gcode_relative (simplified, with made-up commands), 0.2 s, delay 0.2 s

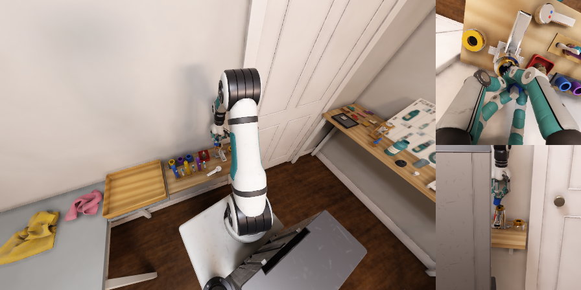R 553 -197 164, 0 3 -100, 70 71 2, 22, tips 0 -10 142, 10 -13 142, 24 -5 140, 14 18 138, -6 10 138. Camera 7 146 900, 53 -33 -78, -53 -85 0

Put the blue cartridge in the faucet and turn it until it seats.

G91 G1 X0.2 Y0.5 Z-4.3 A0.0 B0.0 C0.0 S40.3
